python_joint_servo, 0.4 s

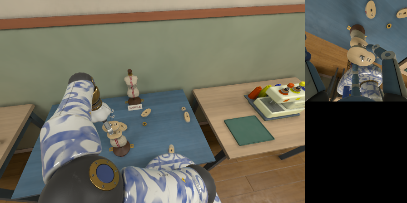R joints -102 40 -80 103 39 76 102, 348 300 282, -2 -4 -100, 1 -100 4, 108, tips 0 -111 127, 34 17 149, -33 16 150. Torso joints 542. Base. Camera 17 139 803, 65 -10 -76, -15 -99 0
arm.servo_j([-1.789, 0.694, -1.396, 1.794, 0.675, 1.320, 1.778])
arm.gripper.move(0.108)
arm.move_thumb(0.000, -0.111, 0.127)
arm.move_index(0.034, 0.017, 0.149)
arm.move_middle(-0.033, 0.016, 0.150)
torso.move(0.542)
base.move(0.000, 0.000, 0.000)

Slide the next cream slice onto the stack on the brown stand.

arm.servo_j([-1.727, 0.892, -1.306, 1.667, 0.603, 1.413, 1.874])
arm.gripper.move(0.093)
arm.move_index(0.023, 0.016, 0.148)
arm.move_middle(-0.022, 0.015, 0.148)
